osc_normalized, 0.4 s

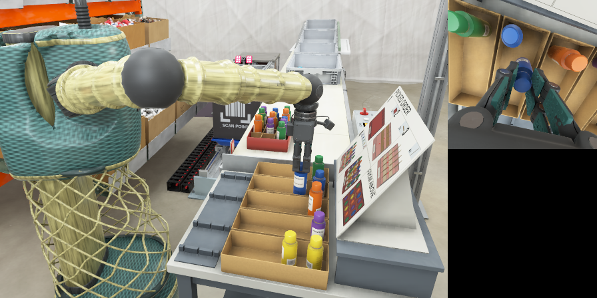R 751 -314 146, 1 0 -100, -27 -96 -1, 24. Base. Camera 522 -1269 631, -1 91 -41, 100 0 -2

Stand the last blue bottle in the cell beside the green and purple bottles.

[-0.021, 0.238, 0.321, 0.000, 0.000, 0.000, 1.00, 0.000, 0.000, 0.000]
